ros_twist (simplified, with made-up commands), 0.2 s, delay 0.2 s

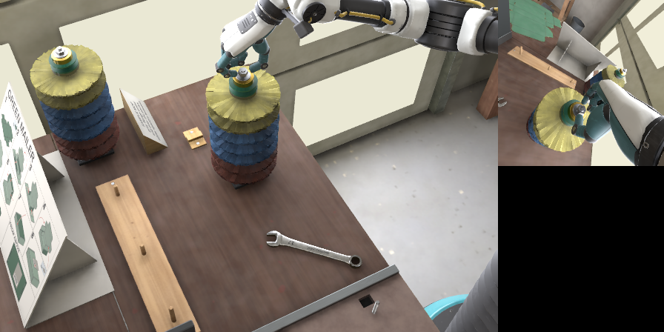R 477 -615 324, 0 0 -100, 99 -14 0, 12, tips 17 28 106, 17 67 108, 6 44 74, -10 40 66, -21 39 60. Base. Camera 865 201 1242, -26 -53 -81, -90 44 0

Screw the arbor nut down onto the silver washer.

twist: {linear: {x: 0.004, y: 0.000, z: -0.003}, angular: {x: -0.04, y: -0.02, z: 0.11}}
gripper: {position: 0.006}
thumb: {thumb_x: 0.000, thumb_y: 0.000, thumb_z: 0.000}
index: {index_x: 0.006, index_y: -0.012, index_z: 0.001}
middle: {middle_x: 0.000, middle_y: 0.000, middle_z: 0.000}
ring: {ring_x: 0.000, ring_y: 0.000, ring_z: 0.000}
little: {little_x: 0.000, little_y: 0.000, little_z: 0.000}
cmd_vel: {linear: {x: 0.000, y: 0.000}, angular: {z: 0.00}}
